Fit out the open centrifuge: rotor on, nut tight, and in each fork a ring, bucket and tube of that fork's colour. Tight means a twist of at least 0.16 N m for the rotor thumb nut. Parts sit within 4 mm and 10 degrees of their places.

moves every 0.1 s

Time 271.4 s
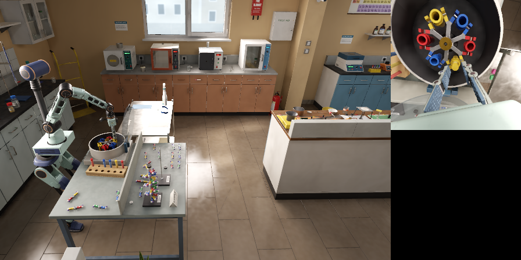C531 R317792715500600500457500591036e259669675

R500487499
R501476496
R504475484
R508482471
R512493454
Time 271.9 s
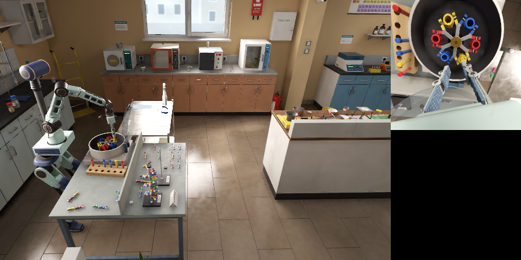C531 R320782707500600500457500590036e254666673

R515503442e500502477
R516512437e506506474
R517517437e509509475
R517518438e511511476
R518518438e512514475
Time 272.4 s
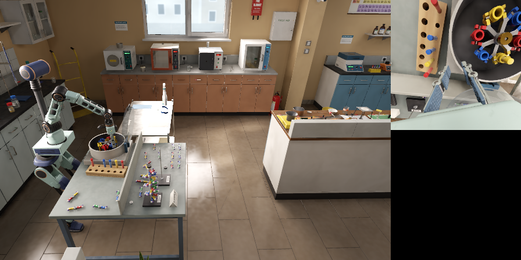C531 R328789673499600501457499590036e256669659

R520520439e515517474
R521522443e517520474
R517527455e518521478
R512530470e517520484
R507528485e514515491
